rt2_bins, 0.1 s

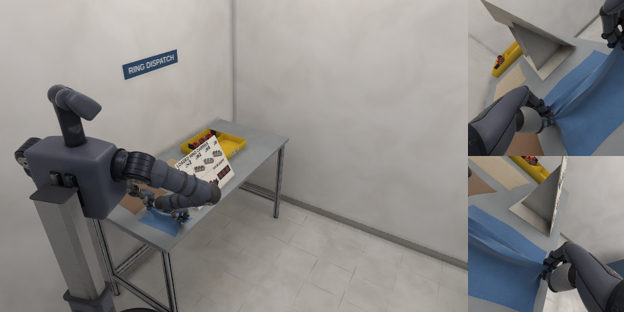R 395 -200 54, 2 -1 -100, 93 -37 2, 0, tips 14 48 120, 20 58 125, 4 56 123, -12 54 122, -28 56 109. L 466 4 50, 1 0 -100, -89 45 -1, 0, tips 14 -41 125, 22 -52 126, 2 -47 125, -12 -47 121, -28 -49 109. Base. Camera -835 -792 1246, 84 20 -51, 23 -97 0

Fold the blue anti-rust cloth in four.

0 128 128 128 128 128 128 255 128 128 128 128 128 128 128 128 128 128 128 128 128 128 128 128 128 129 128 128 128 255 128 128 128 128 128 128 128 128 128 128 128 128 128 128 128 128 128 128
